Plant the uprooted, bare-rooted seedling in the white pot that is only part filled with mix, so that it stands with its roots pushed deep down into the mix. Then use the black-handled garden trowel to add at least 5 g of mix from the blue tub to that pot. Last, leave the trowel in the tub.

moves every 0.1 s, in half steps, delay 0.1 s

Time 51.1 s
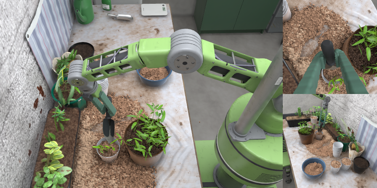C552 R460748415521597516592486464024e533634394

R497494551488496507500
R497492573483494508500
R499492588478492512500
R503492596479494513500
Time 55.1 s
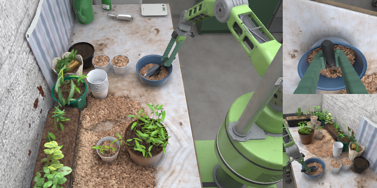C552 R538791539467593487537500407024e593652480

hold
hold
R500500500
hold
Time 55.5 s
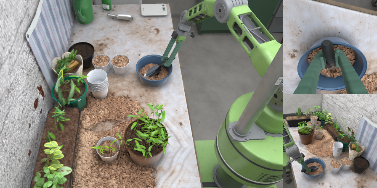C552 R538791539466593487537500407024e593652480

R500500500500500500517
hold
hold
hold
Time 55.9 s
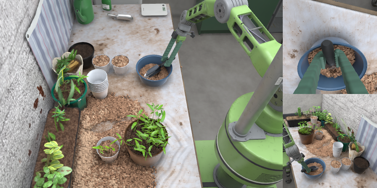C552 R538791539466593487537500407024e593653481

hold
hold
hold
hold
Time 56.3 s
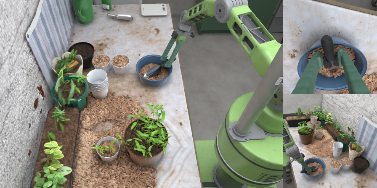C552 R538791539466593487537500407041e593652480

hold
R500492500
R500478500500500500509
R502458501
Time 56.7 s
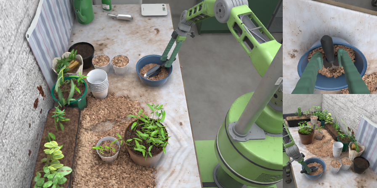C552 R538790539466593487537500407041e593652480

R504442501500500500520
R506424502
R506414502498500499528
R503418502
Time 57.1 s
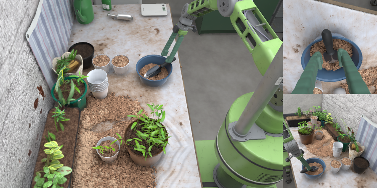C552 R539778539466593488537501407046e594642478

R503434502
R504454501
R502472501
R500488500
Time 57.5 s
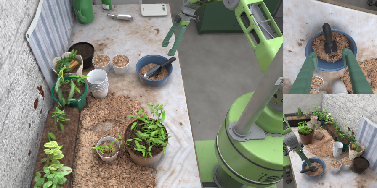C552 R540763540467593487536500407069e596632475

hold
hold
hold
hold
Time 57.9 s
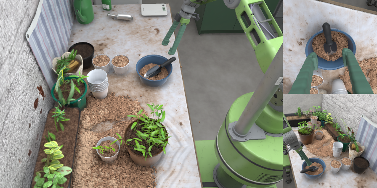C552 R540761540467593487537500407069e596632475

hold
hold
hold
hold
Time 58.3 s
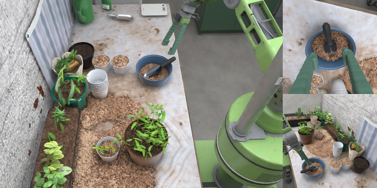C552 R540761540467593487537500407069e596632475

hold
hold
hold
hold
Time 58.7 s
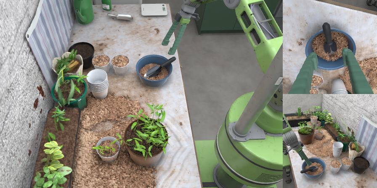C552 R540761540467593487537500407069e596632475

hold
hold
hold
hold
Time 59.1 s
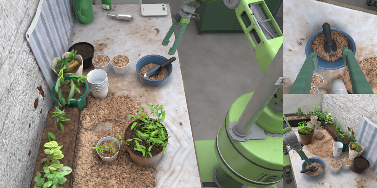C552 R540761540467593487537500407069e596632475

hold
hold
hold
hold
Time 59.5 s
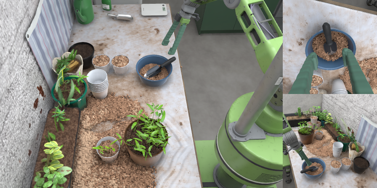C552 R540761540467593487537500407069e596632475

hold
hold
hold
hold
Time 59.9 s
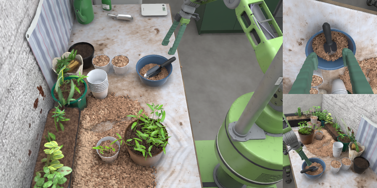C552 R540761540467593487537500407069e596632475

hold
hold
hold
hold
